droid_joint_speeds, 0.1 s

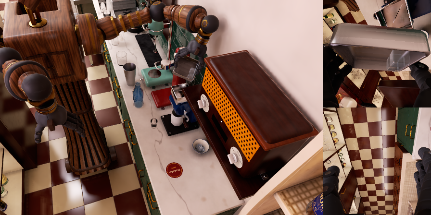R joints 110 -23 6 8 -114 -65, 665 37 563, 0 0 -100, 0 100 0, 126, tips 0 -75 145, 23 74 147, 0 74 147, -23 74 147. L joints 11 103 72 120 -109 -132, 395 634 498, 2 -36 -93, 51 81 -30, 105, tips 0 63 145, 23 -60 146, 0 -60 146, -23 -52 147. Torso joints 929. Camera 1214 190 1297, -59 23 -77, 32 95 4

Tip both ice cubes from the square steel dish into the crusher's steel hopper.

[0.13, 0.01, -0.25, 0.05, 0.13, -0.02, 0.00, 0.000, 0.000, 0.000, 0.000, 0.000, 0.000, 0.000, 0.000, 0.000, 0.000, 0.000, 0.000, -0.98, 0.23, -0.16, -0.01, 0.31, -0.76, 0.28, 0.000, 0.000, 0.000, 0.000, 0.000, 0.000, 0.000, 0.000, 0.000, 0.000, 0.000, 0.000, 0.000]
